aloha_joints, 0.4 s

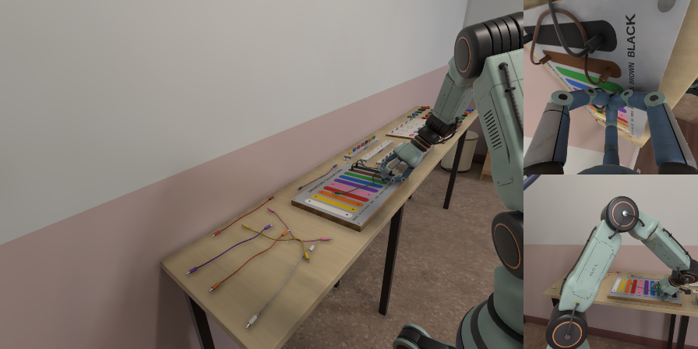R joints 59 21 109 59 64 119, 361 -305 41, 52 35 -78, -75 63 -22, 2, tips 0 -11 134, 4 3 130, -10 7 134. Torso joints 87. Base. Camera 53 584 495, 66 -62 -42, -72 -69 -9
[1.037, 0.365, 1.907, 1.029, 1.109, 2.079, 0.02, 0.000, -0.011, 0.134, 0.004, 0.003, 0.130, -0.010, 0.007, 0.134, 0.087, 0.000, 0.000, 0.000]

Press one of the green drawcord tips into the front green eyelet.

[1.025, 0.352, 1.902, 1.014, 1.084, 2.085, 0.00, 0.000, -0.003, 0.128, 0.002, 0.002, 0.129, -0.003, 0.000, 0.127, 0.087, 0.000, 0.000, 0.000]
